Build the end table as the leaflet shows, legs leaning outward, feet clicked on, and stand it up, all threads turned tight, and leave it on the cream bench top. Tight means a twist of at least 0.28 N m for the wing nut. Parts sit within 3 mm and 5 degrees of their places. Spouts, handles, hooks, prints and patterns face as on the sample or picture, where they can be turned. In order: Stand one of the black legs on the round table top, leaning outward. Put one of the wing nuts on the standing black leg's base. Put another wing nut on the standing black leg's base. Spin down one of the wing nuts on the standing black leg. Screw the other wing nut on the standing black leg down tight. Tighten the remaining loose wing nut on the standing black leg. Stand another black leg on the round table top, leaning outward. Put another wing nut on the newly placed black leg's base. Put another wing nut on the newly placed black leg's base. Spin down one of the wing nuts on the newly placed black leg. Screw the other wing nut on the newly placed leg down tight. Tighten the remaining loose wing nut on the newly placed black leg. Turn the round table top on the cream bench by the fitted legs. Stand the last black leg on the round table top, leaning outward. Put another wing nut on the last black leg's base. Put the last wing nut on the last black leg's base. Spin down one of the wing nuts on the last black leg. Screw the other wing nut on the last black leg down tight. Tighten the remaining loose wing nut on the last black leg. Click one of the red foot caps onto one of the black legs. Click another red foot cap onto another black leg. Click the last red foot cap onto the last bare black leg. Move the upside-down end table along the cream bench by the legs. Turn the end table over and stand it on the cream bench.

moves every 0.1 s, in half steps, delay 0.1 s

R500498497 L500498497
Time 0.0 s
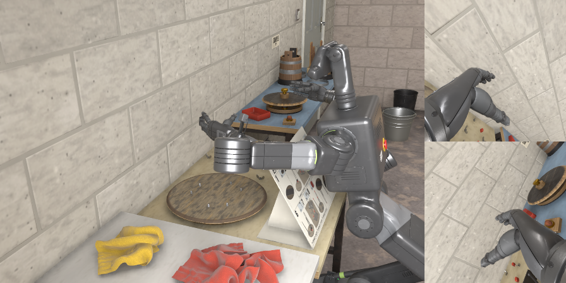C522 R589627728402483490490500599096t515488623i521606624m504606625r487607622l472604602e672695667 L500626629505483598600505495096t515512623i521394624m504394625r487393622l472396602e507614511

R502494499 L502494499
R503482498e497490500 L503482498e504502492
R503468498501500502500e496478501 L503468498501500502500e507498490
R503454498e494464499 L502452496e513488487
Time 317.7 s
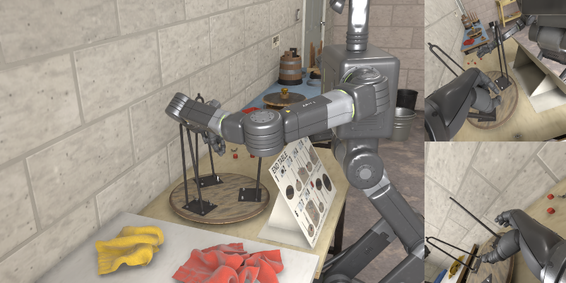C522 R537666666433496426426495567087t515496624i521598625m504598625r487598621l472599605e653648654 L497640563525597495461505408000t515464623i516443624m506456573r490460565l479460559e529596496

L455576421514506529500r500500501e532526452
L467594441512504522500t500503501e526540472
L479612462508504514500e518548491
L488620480504502507500e509552510
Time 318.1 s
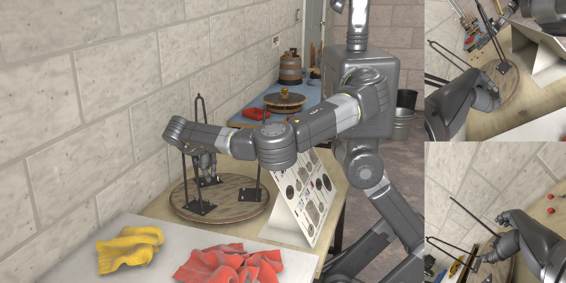C522 R537666666433497426426495567087t515496624i521598625m504598625r487598621l472599605e653648654 L490659552512599502458507410007t515469624i515438625m506456575r490460566l479461560e534602489

L495624495e506554521
L498624501e504554530
L500618500499500502500e503552534
L500602500e503544534
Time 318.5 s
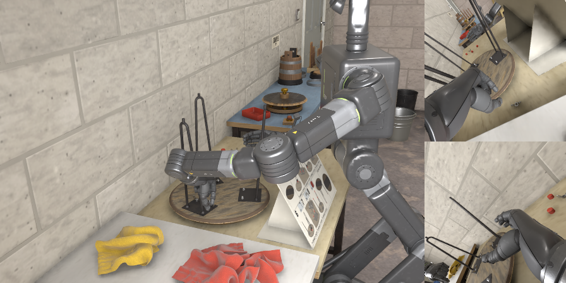C522 R537666666433497426426495567087t515496624i521598625m504598625r487598621l472599605e654648654 L490682552511599502458506410007t515469624i515438625m506456575r490460566l479461560e535613494

L500582500e502536531
L500562500
L500540500
L498518501
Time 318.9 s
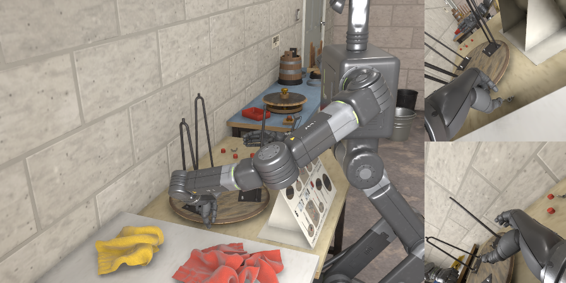C522 R537666666433496426426495567087t515496624i521598625m504598625r487598621l472599605e653648654 L490693552511599502458506410007t515469624i515438625m506456575r490460566l479461560e535618500

hold
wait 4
L499498502
hold
hold
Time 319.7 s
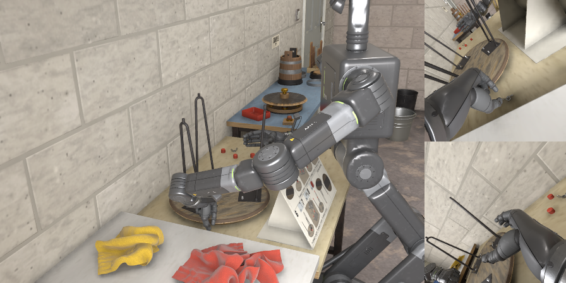C522 R537666666433496426426495567087t515496624i521598625m504598625r487598621l472599605e653648654 L490693552510599501458506410007t515469624i515438625m506456575r490460566l479461560e535619500

hold
L499506498
L499514496
L498524494
